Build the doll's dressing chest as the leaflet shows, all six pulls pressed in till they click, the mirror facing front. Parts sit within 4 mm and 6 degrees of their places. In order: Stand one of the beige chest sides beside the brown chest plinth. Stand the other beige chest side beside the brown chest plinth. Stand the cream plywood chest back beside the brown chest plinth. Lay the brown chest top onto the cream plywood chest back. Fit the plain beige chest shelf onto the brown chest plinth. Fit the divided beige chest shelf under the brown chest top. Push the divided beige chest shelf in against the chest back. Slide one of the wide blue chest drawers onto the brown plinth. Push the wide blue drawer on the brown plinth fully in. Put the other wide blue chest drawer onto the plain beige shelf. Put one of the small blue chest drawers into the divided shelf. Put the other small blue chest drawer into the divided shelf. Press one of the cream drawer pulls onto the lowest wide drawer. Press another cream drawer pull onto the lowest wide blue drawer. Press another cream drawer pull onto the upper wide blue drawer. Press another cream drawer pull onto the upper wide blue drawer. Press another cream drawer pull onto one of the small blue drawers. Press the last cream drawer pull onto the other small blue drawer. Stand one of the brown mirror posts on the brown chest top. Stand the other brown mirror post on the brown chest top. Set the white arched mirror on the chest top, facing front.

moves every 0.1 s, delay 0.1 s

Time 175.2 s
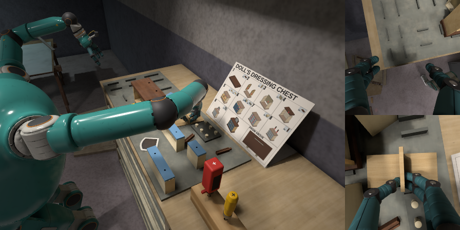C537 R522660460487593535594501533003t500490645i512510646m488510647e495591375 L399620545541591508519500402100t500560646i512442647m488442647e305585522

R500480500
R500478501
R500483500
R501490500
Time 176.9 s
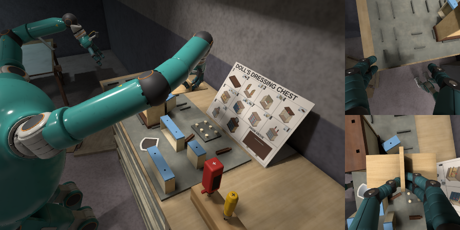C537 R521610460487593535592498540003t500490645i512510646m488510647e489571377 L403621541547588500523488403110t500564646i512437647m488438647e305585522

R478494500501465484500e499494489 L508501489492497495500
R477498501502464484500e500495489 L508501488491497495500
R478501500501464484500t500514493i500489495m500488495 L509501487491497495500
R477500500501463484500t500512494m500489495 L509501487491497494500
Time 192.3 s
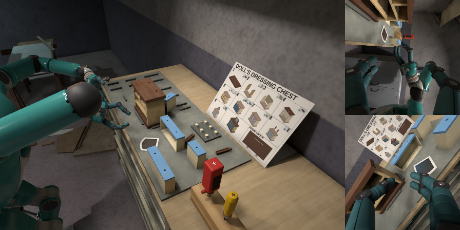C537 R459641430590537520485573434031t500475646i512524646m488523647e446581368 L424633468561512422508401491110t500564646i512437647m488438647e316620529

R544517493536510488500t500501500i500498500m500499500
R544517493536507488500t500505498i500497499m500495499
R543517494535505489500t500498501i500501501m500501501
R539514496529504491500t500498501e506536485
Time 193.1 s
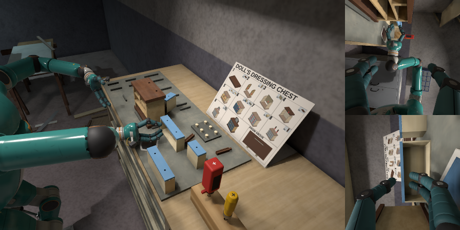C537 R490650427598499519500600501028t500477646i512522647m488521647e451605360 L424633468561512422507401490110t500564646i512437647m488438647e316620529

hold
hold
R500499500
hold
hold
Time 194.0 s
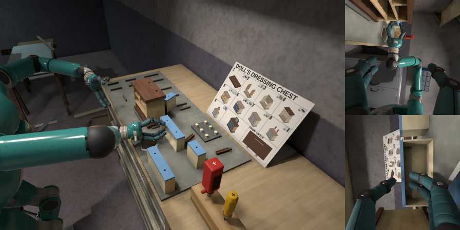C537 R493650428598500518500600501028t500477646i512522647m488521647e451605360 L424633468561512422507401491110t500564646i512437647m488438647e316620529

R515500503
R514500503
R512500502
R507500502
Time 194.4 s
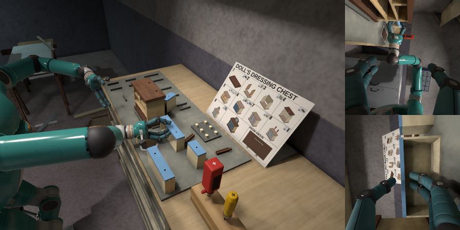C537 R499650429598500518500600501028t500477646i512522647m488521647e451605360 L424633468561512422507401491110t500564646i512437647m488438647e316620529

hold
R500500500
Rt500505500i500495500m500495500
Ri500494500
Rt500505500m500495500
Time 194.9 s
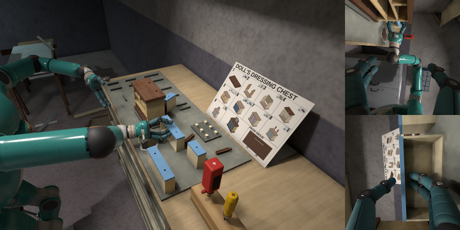C537 R500650430598500519500600501024t500479646i512520647m488520647e451605360 L424633468561512422507401491110t500564646i512437647m488438647e316620529

Rt500505500i500494500m500494500
Rt500505500i500494500m500495500
Rt500505500i500494500m500494500
Rt500505500i500494500m500494500
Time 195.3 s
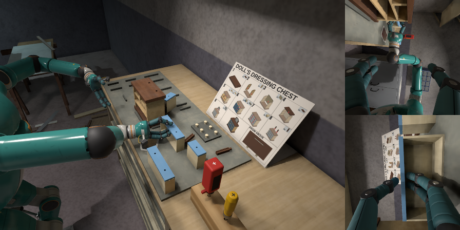C537 R500650429598500519500600501011t500485646i512513647m488513647e451605360 L424633468561512422507401491110t500564646i512437647m488438647e316620529

Rt500505500i500494500m500494500
Rt500505500i500494500m500499500
Rt500507497i500494497m500494497
Rt500514492i500489494m500489494
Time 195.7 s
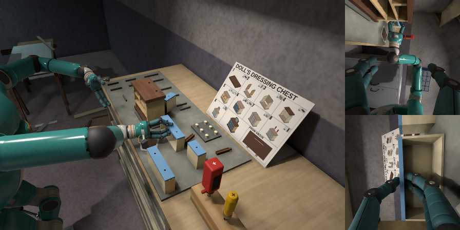C537 R500650429598500519500600501005t500489647i512510648m488511648e451605360 L424633468561512422507401491110t500564646i512437647m488438647e316620529

Rt500519489i500484491m500484492
hold
Rt500518491i500485493
hold
hold
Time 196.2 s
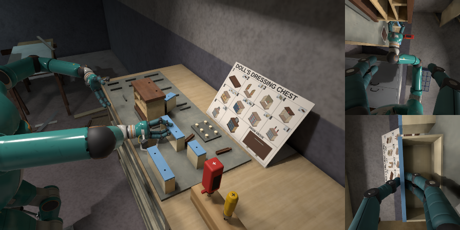C537 R500650429598500519500600501002t500490645i512509647m488510646e451605360 L424633468561512422507401491110t500564646i512437647m488438647e316620529

R500497500500501500500
R500493500
R500486501
R500480500
R500479500
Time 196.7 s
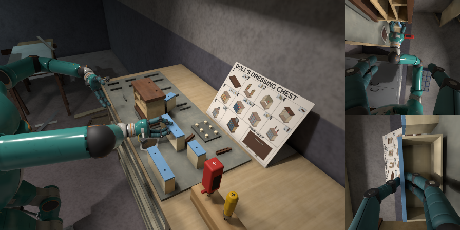C537 R500645430598500518500600501002t500490645i512509647m488510646e452602359 L424633468561512422507401491110t500564646i512437647m488438647e316620529

R500483500
R500490500
R500497500
hold
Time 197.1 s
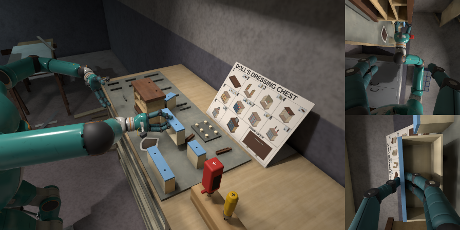C537 R500640430598500518500600501002t500490645i512509647m488510646e452599357 L424633468561512422507401491110t500564646i512437647m488438647e316620529

hold
R500492500 L499500501
R500483500e500487496 L499500501501500500500
R500468500e499477494 L498499502502500499500
R500457500e498471490 L498499502
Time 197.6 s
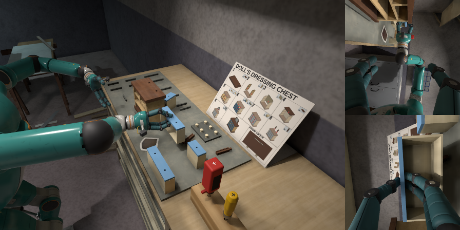C537 R500635430598500518500600501002t500490645i512509647m488510646e452594356 L424633468561513422507401490110t500564646i512437647m488438647e315620529

R500443500e496464487 L498499502502499499500
R499438500501500501500 L498500503503499499500
R495437502507501505500 L496499504503499499500
R491445505513502511500 L496500505503499499500
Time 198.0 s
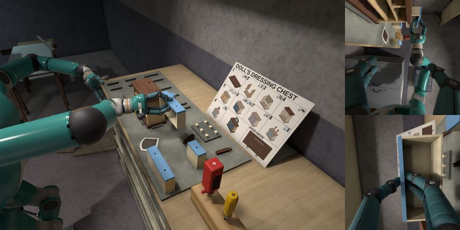C537 R499610430598501518498600503002t500490645i512509647m488510646e449579350 L423633469562514423506401486110t500564646i512437647m488438647e314618530

R485460508521502517500 L496499506504499498500
R481477509527502521500e497490496 L495499506505499498500
R478490510529503523500e499497500 L495499507505499498500
R478496510529505524500e500500502 L494499507506499498500
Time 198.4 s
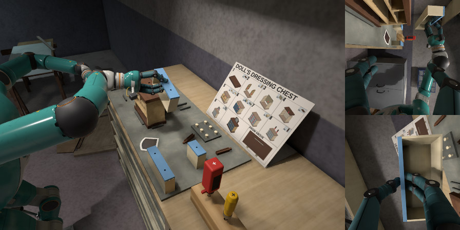C537 R492596433596521519473590535002t500490645i512509647m488510646e448574349 L421632472564518425504402480110t500564646i512437647m488438647e311615530

R479499510529507525500 L494499508506499498500
R478498510529508525500 L495499509507499497500
R478499510527510525500 L496500510507499497500
R479499510526512525500 L497501510507499498500
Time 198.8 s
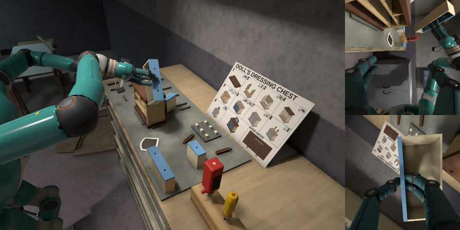C537 R482596437586546524452552571002t500490645i512509647m488510646e448576351 L419632476565522428500404471110t500564646i512437647m488438647e307610530

R479499511524515525500 L498502510508499498500
R479499510523516526500e499502512 L499502510508499497500
R479498511522518526500 L500503511507499497500
R479498510520520526500 L502504510507499498500
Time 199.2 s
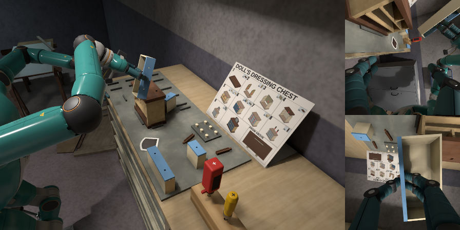C537 R473596442570567527460505591002t500490645i512509647m488510646e448578357 L418633480567528431497408460110t500564646i512437647m488438647e305607529

R479499511518521527500 L503504510507499498500
R479499511516522527500 L504504510507499498500
R479500510514523526500e495495514 L503505510508499499500
R479500510512525526500e494491510 L504505510508500498500
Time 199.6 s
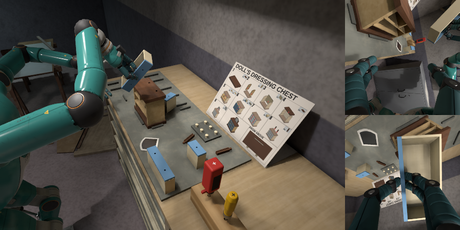C537 R463596447548583527496471596002t500490645i512509647m488510646e447578364 L419635484569533435495413451110t500564646i512437647m488438647e305606529

R479498510511526526500e494494514 L504504511508500498500
R479499511509527526500e493492514 L504506511508499498500
R479500511506528526500e492490513 L504506511508499498500
R479499511504528526500e493497515 L504505511508499498500
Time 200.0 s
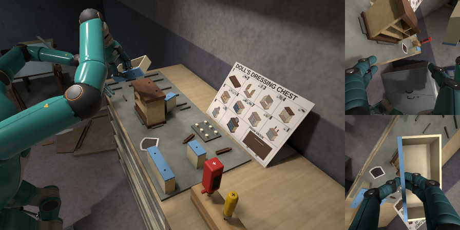C537 R453596451524594526544466583002t500490645i512509647m488510646e444575370 L421637489570538440493420440110t500564646i512437647m488438647e306605530

R479503511502528525500e494503517 L504505510508500498500
R480510510501528525500 L504505509507500498500
R481525509500525522500 L504504508507499498500
R484541508500519518500 L503502508507499498500
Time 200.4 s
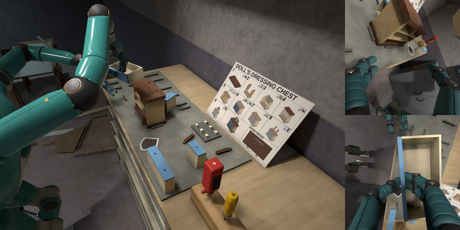C537 R443599455497597524582489556002t500490645i512509647m488510646e443579376 L423640494572542445491427432110t500564646i512437647m488438647e307605530

R490557505500511510500 L502504507506500499500
R495564502501504504500 L503504507505500499500
R497567501501501501500e510538489 L503503506504500499500
R497567501e506537492 L502502505504499499500
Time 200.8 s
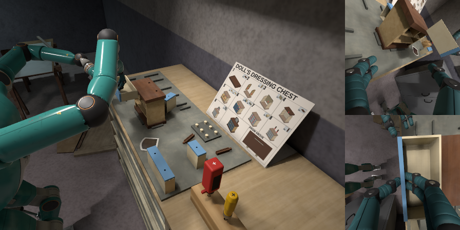C537 R439623457488596525590500543002t500490645i512509647m488510646e448596372 L424641497573546449490434426110t500564646i512437647m488438647e308605530

R497563501e503539495 L501502504503499499500
R497560501 L501503503502500499500
R502547503 L501502503502500500500
R507532505 L501501503502500500500
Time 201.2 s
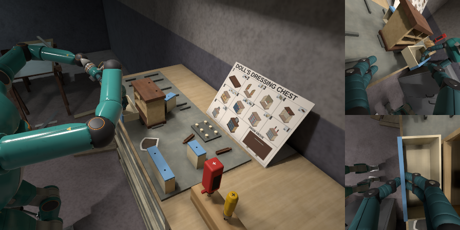C537 R438650458488596525590500543002t500490645i512509647m488510646e448611371 L425642499574547451489437423110t500564646i512437647m488438647e308604530

R511518506 L501501502502500499500
R513507506 L501501502502500499500
R510500505
hold
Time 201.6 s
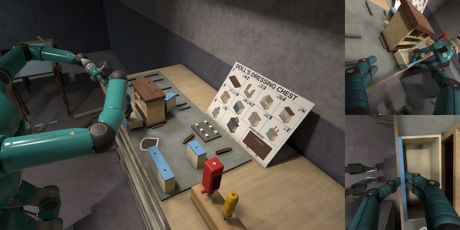C537 R443657461488596525590500543002t500490645i512509647m488510646e447613373 L425643500574547453489439421110t500564646i512437647m488438647e308604530

hold
L500500500
hold
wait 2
R500499499500501498500
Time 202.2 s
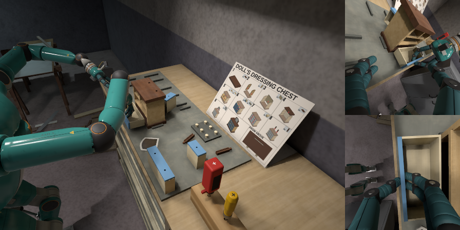C537 R444656461488596525590500543002t500490645i512509647m488510646e447613373 L425643500574548453489439421110t500564646i512437647m488438647e308604530

R500499499501501496500
R500499500502501496500
R500500499502501497500
hold
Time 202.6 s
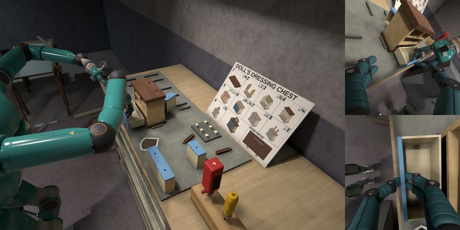C537 R444656461493596527591495541002t500490645i512509647m488510646e448612371 L425643500574547453489439421110t500564646i512437647m488438647e308604530

R501500500500500499500
hold
hold
hold
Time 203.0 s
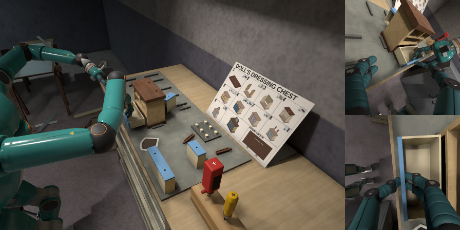C537 R444656461494596527591494541002t500490645i512509647m488510646e448612371 L425643500574548453489439421110t500564646i512437647m488438647e308604530

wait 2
Rt500517491i500484492
R502499500
R503499501
R503500502
R502500502
R503500501
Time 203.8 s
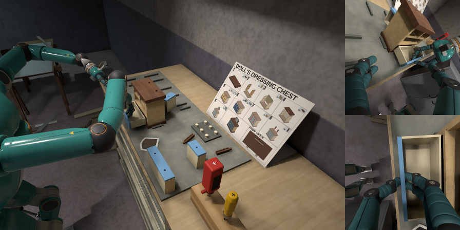C537 R445656461494596527591494541002t500490645i512509647m488510646e448612372 L425643500574548453489439421110t500564646i512437647m488438647e308604530

R504500501
R504500502
R504499503
R505499503
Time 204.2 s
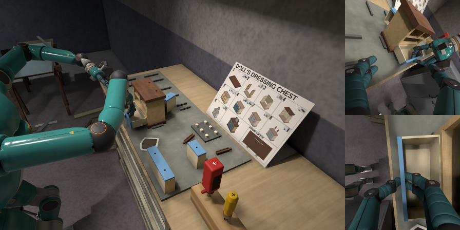C537 R447656462494596527591494541002t500490645i512509647m488510646e447612373 L425643500574548453489439421110t500564646i512437647m488438647e308604530

R505500502
R504500502
R504500503
R505500503
